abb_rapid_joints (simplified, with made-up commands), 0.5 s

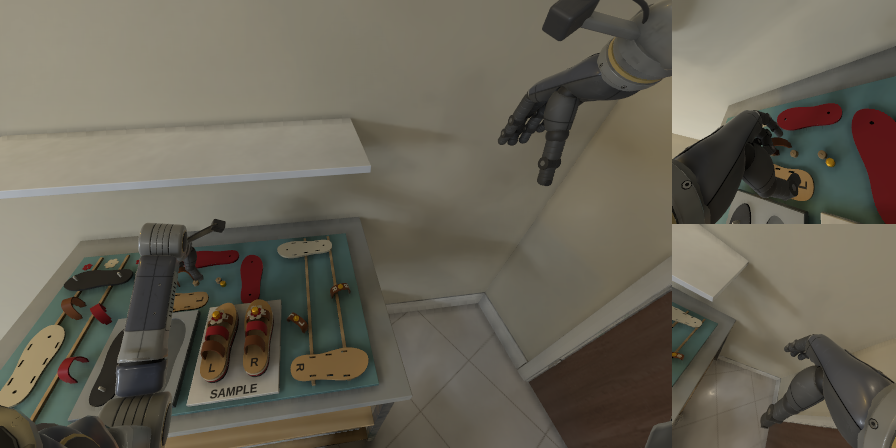R joints 47 99 -37 90 72 -115 34, 484 -256 481, 0 0 -100, 100 0 0, 96, tips 15 -12 123, 21 106 124, 4 106 125, -13 107 122, -28 104 102. L joints 44 33 -33 89 0 -85 30, 535 406 100, -1 -1 -100, -76 -65 2, 43, tips 15 -7 119, 15 -86 120, 6 -43 74, -10 -40 66, -21 -39 59. Torso joints 602. Base. Camera 117 4 669, 73 4 -68, 5 -100 0
T_ROB_R: MoveAbsJ [46.7,99.1,-36.6,90.0,71.9,-115.1,33.6], v10, fine, tool0;
T_ROB_R: g_MoveTo 96.0;
T_ROB_R: Set_thumb [14.9,-12.0,123.1];
T_ROB_R: Set_index [21.1,105.6,124.2];
T_ROB_R: Set_middle [3.9,106.3,125.3];
T_ROB_R: Set_ring [-12.6,106.7,121.6];
T_ROB_R: Set_little [-28.2,104.3,102.2];
T_ROB_L: MoveAbsJ [44.2,32.7,-32.8,89.1,0.2,-84.9,29.6], v10, fine, tool0;
T_ROB_L: g_MoveTo 42.6;
T_ROB_L: Set_thumb [15.4,-7.3,118.9];
T_ROB_L: Set_index [15.3,-86.3,119.8];
T_ROB_L: Set_middle [6.2,-43.5,73.9];
T_ROB_L: Set_ring [-9.6,-40.2,66.1];
T_ROB_L: Set_little [-21.4,-39.1,59.4];
Set_torso [602.3];
Set_base [0.0,0.0,0.0];

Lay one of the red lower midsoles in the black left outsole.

T_ROB_L: MoveAbsJ [43.1,41.9,-33.0,68.2,17.5,-67.8,7.5], v200, fine, tool0;
T_ROB_L: Set_thumb [15.4,-7.2,118.9];
T_ROB_L: Set_middle [6.2,-43.5,74.0];
T_ROB_L: Set_ring [-9.7,-40.3,65.6];
T_ROB_L: Set_little [-21.2,-39.1,59.4];
Set_base [0.0,-0.1,0.0];
